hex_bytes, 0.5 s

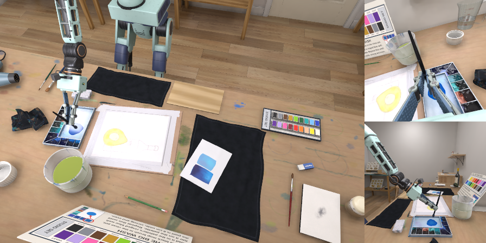R -474 836 557, -13 62 -78, -98 1 18, 8. Base. Camera 936, -1 84 55, 100 2 0

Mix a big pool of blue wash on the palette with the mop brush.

8D98967CE736654B48FF9800800800
